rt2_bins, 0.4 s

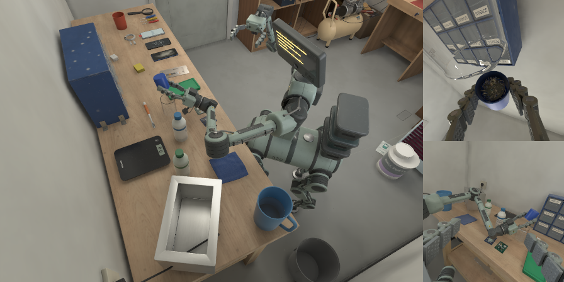R 379 -60 285, 18 97 -18, 98 -19 -5, 116. L 666 222 175, 89 15 43, -23 96 14, 54. Camera 160 951 943, 20 -54 -82, -94 -35 0

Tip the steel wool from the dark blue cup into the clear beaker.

0 128 128 128 128 128 128 0 124 130 146 118 105 120 158
